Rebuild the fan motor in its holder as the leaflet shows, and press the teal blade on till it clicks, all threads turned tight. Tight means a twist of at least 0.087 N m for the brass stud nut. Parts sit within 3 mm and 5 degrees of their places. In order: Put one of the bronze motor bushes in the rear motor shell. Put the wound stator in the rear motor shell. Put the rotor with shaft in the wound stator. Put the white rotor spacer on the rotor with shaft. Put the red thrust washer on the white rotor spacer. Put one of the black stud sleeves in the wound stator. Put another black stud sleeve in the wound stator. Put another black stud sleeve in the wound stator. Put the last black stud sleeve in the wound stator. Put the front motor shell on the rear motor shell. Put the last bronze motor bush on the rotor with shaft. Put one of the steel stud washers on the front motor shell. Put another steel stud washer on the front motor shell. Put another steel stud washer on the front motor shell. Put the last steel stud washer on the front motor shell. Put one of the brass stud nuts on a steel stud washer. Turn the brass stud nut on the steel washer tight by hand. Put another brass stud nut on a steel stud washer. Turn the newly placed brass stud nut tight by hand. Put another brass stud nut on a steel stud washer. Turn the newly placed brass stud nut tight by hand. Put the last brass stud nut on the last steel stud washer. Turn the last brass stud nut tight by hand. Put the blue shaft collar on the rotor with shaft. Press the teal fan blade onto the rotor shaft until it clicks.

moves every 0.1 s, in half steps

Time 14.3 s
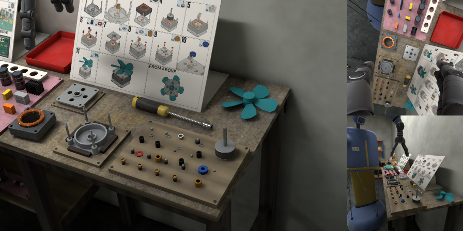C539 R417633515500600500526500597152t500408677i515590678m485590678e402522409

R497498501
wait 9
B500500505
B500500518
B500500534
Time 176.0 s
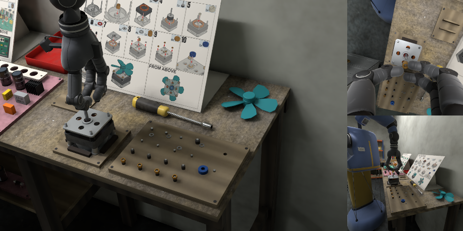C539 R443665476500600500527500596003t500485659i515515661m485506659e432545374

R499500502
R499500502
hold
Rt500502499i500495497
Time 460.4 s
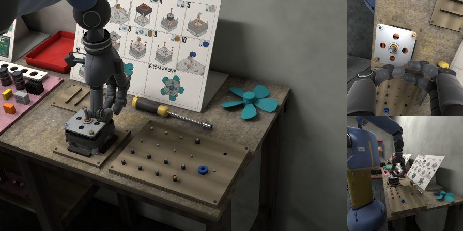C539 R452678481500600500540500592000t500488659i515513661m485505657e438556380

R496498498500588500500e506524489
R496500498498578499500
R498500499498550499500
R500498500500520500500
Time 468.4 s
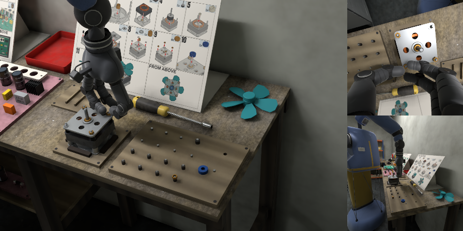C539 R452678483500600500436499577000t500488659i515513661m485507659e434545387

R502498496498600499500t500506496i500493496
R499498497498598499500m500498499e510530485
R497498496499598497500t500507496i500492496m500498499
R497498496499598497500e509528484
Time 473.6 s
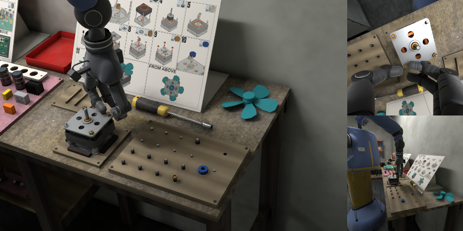C539 R452679483500600500440500580009t500483658i515515660m485514660e435546386

R493498505500408500500t500505500i500495500m500496500e491478516
R493498505500420500500m500495500e493480512
R495496504500454500500t500504500i500495500m500495500e496490507
R499496502500492500500t500499500i500500499m500495500
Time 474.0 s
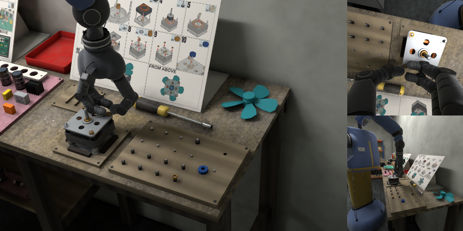C539 R451678484500600500407500536001t500487659i515513661m485510660e433541389

R500498500500536500500t500501498i500498498m500500499
R501500498500574500500t500504497i500495497m500499498e511526483
R502500496500594500500t500506496i500493497m500498497
R502498496498600499500m500497498e512532482
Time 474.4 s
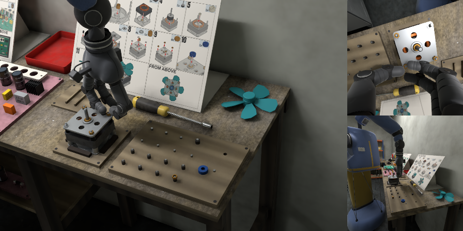C539 R452678483500600500432500573001t500487658i515513660m485508658e435545386

R500498496498600499500t500507497
R500498496498600499500m500498500e510530482
R498498495498600499500i500492496
R497500496499598497500t500507496i500491496e510530482
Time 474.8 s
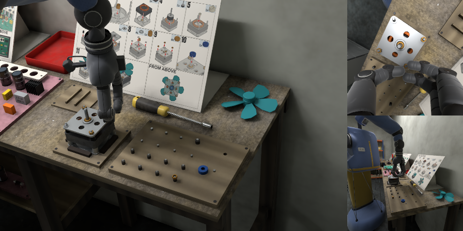C539 R452678482500600500509500600000t500488659i515513661m485505657e436551383

R497500496499596497500
R496500498500594500500e508526486
R496500498500586500500
R496500498498572499500t500505497i500493497m500499500
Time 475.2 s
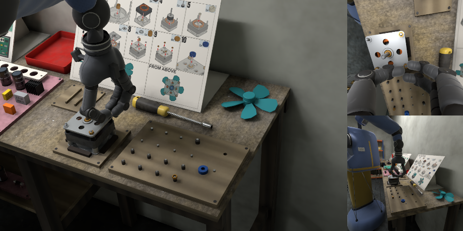C539 R452678481500600500569500573000t500488659i515513661m485505657e438556380

Rt500502499i500498499m500499500
R499500502500496500500t500499500i500501500m500501500
R500500504500452500500t500498500i500503500m500503500e497490505
R502498505500420500500t500496500i500504500m500505500
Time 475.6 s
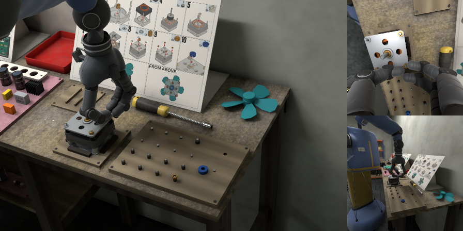C539 R452679481500600500559500581001t500487659i515514661m485506657e438557380

R501496507500406500500t500496500m500507501e494476515
R501496507500402500500i500500499m500507502
R500496509502400501500e493476517
R498500508499400502500m500503502e493476517
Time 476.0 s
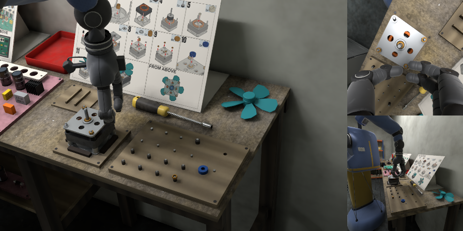C539 R452679482500600500498500600008t500483659i515516660m485513659e437551383

R498496508500402500500m500502501e493476517
R496498507500402500500e492478514
R493496508502400501500e491476516
R493498505502404501500t500505500i500495500m500495500e491478516
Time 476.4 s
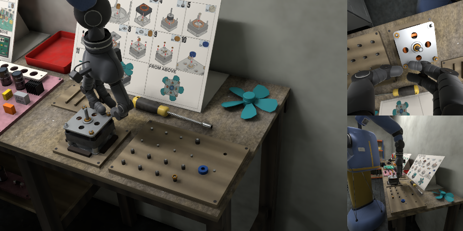C539 R452679483500600500425500566009t500483659i515515660m485514660e434545387

R494496506500416500500m500495500e493480512
R495498504500438500500t500505500i500495500e495488509
R496496503500476500500t500501500i500499500m500495500
R500498500500518500500t500501498i500497498m500499499
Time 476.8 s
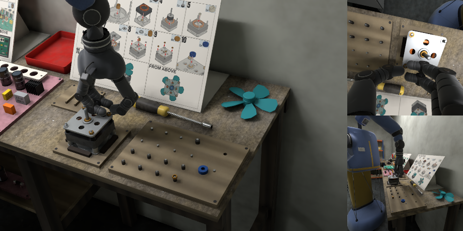C539 R451678484500600500407500538001t500487659i515513661m485509660e433541389

R501500498500560500500t500504496i500496497m500498498
R502498496500588500500i500495497e511530483
R502498496498598499500t500505497i500494497m500498499
R501498498498600499500t500506497m500498499e511530483
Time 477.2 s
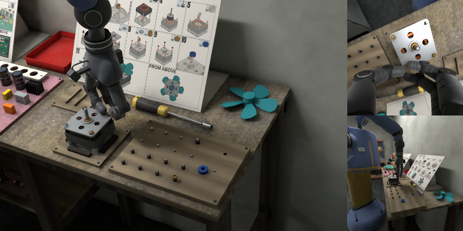C539 R452679483500600500448500586000t500487658i515513661m485507658e435546386

R501498498499600497500i500493496
R499498497499600497500t500506497i500492496m500498499e510530482
R499498497500598500500t500506497
R497498496500598500500e509528484
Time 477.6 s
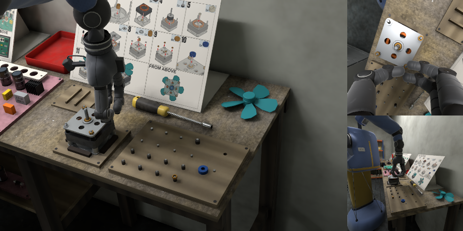C539 R452678481500600500520500598000t500488658i515513661m485505657e437552382

R497498496498596499500
R496500498498590499500
R496500498500580500500e506524489
R498500499500556500500
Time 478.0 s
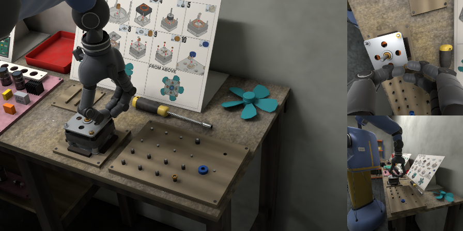C539 R451678481500600500574500568000t500488658i515513661m485505657e438557379

R500500500500526500500
hold
hold
R502498501498492499500t500505498i500494497
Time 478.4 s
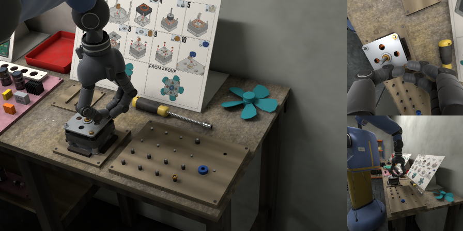C539 R451678481500600500578500563000t500488658i515513661m485505657e438558379

R504498502498480499500t500501499i500498499
R505498503500450500500t500499500i500501500m500501500
R505498503502420501500t500498500i500503500m500503500e494484506
R502498505500404500500t500496500i500504500m500504500
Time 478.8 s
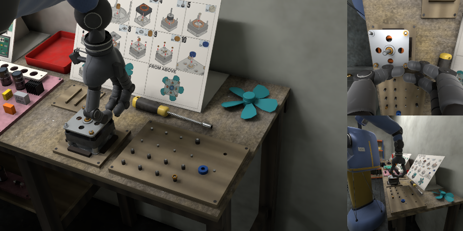C539 R452679481499600500552500585000t500487659i515513661m485506657e438556380

R499496506500400500500t500497500i500502500m500507501e494476515
R499496511500400500500m500506502
R498498508500400500500m500505502e494476515
R498498508502402501500i500499499m500503502e491474516
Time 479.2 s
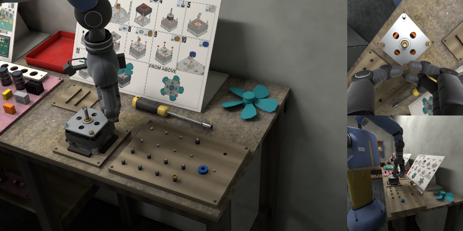C539 R453679482500600500471500596008t500484659i515516661m485513659e436550384

R496496507502402501500m500502501e491474513
R494498506500400500500e491478516
R494496506500406500500t500505500i500495500m500496501e491478516
R494496506500414500500e492480514
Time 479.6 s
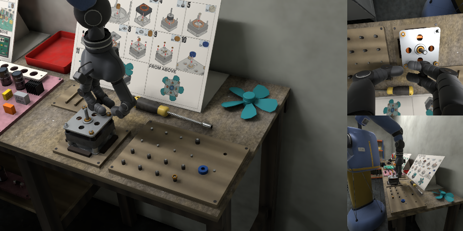C539 R452678484500600500415500553005t500486659i515514661m485513660e434544388

R495498504500436500500t500505500i500495500m500495500e495486509
R497498501500476500500t500504500i500500499m500495500
R498500499500518500500t500501499i500496498m500499499
R501500498500562500500t500504496i500494496m500498498e509522487
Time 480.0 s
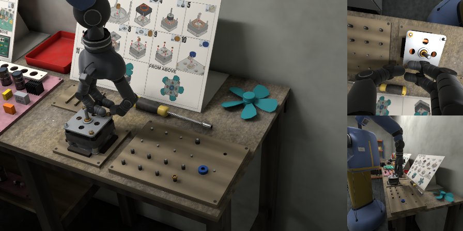C539 R452679483500600500411500546000t500488659i515514661m485508660e433542388

R501498498500590500500t500505495i500492496m500498497
R503496499499600497500t500506496m500497498e512532482
R503496499498600499500
R503496499500600500500i500492496m500498499e510530482
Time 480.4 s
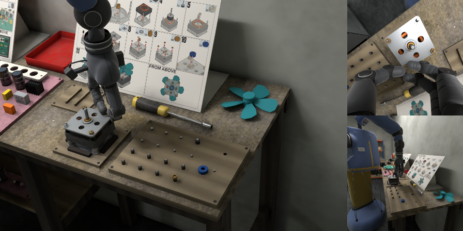C539 R452679482499600500465500594000t500489658i515513661m485506657e436548385

R502496496500600500500t500506496m500498500
R502496496499600497500e509528484
R501496498498598499500
R499498497498596499500e508526486
